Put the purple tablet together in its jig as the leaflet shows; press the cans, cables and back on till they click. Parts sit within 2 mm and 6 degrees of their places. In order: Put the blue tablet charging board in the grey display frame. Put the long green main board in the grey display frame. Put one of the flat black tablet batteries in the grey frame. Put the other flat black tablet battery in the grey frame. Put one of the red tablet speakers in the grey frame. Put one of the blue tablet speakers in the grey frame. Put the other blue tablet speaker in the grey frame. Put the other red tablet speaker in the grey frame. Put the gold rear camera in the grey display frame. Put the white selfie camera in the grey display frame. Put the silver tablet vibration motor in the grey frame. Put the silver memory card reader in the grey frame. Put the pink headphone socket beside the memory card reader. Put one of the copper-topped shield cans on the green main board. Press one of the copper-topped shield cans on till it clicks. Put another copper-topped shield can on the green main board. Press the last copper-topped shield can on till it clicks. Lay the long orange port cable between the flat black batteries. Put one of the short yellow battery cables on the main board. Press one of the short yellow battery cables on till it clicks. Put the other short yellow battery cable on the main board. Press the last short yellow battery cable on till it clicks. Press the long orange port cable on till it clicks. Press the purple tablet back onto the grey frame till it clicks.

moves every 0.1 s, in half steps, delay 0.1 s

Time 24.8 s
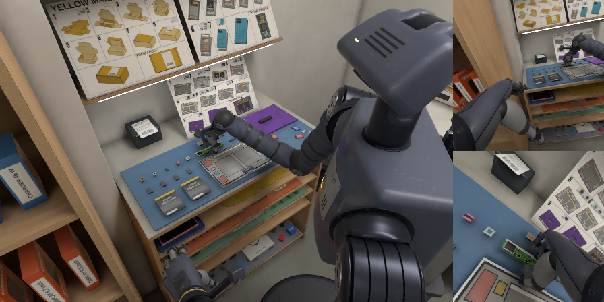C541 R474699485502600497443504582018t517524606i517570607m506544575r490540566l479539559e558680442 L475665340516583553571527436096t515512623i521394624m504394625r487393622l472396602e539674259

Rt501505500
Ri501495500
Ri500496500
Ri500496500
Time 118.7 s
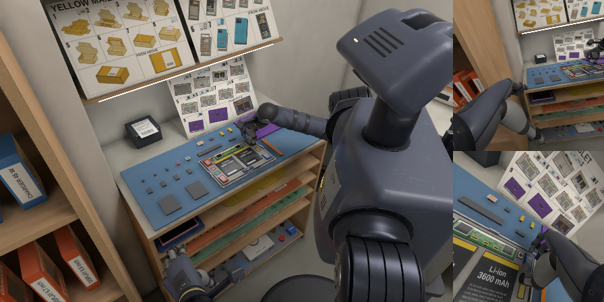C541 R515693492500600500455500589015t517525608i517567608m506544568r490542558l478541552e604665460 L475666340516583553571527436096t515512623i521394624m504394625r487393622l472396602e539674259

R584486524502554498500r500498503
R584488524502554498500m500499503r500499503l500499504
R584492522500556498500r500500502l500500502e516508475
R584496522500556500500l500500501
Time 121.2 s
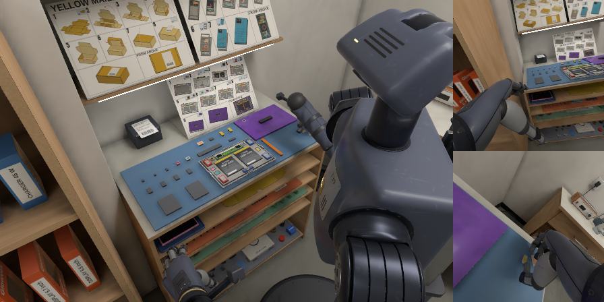C541 R577698511500600500577500564013t517527607i517567607m507543574r490540566l478539559e601680435 L475665340516583553571527436096t515512623i521394624m504394625r487393622l472396602e539674259

R500512500
hold
hold
R500500500t500504500i500496501
Rt500505500
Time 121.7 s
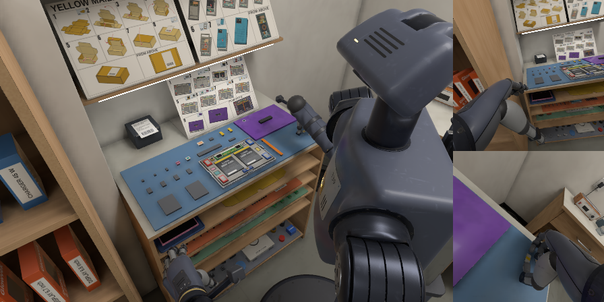C541 R577700512500600500576500565013t517527607i517567607m507543574r490540566l478539559e602680433 L475665340516583553571527436096t515512623i521394624m504394625r487393622l472396602e539674259

Ri501495500
Ri501494500
Ri501494500
Rt500498499i500499499
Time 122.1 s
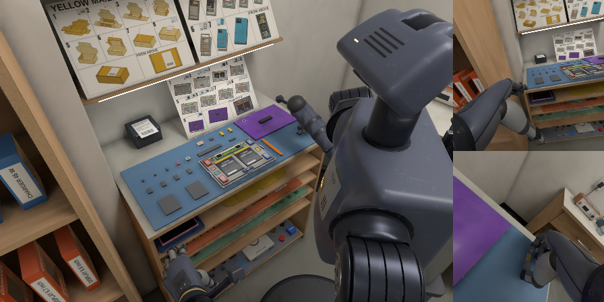C541 R577700512500600500576500565006t517531607i518562609m507543574r490540566l478539559e602680433 L475665340516583553571527436096t515512623i521394624m504394625r487393622l472396602e539674259

Rt500501498i500498498m500500499r500500498l501500499
Rt501505497i501496497m500500497r500500497l501500497
Rt501505498
Rt501506498i501494498m500500497r500500497
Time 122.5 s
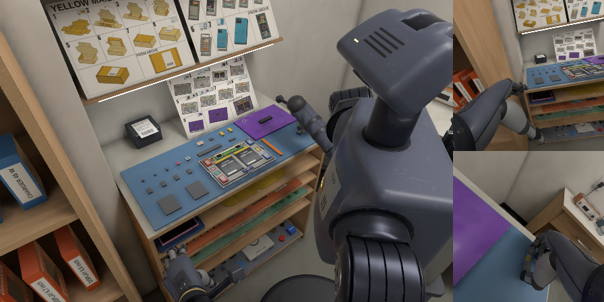C541 R577700512500600500576500565007t518531606i518561608m507543572r490540564l479539558e602680433 L475665340516583553571527436096t515512623i521394624m504394625r487393622l472396602e539674259

Rm500500497r500500497l500500498
Rm500500497l500500498
Ri501494497m500500497r500500497l500501498
Rt500505497m500500497r500500497l501501498
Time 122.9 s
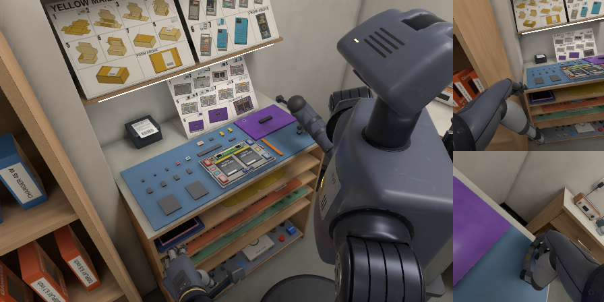C541 R577700512500600500576500565006t518531607i518561608m507543569r490540561l479539555e602680433 L475665340516583553571527436096t515512623i521394624m504394625r487393622l472396602e539674259

R500494500
R500484500m500500497r500501498l500501498
R500474500
R498468498500498500500
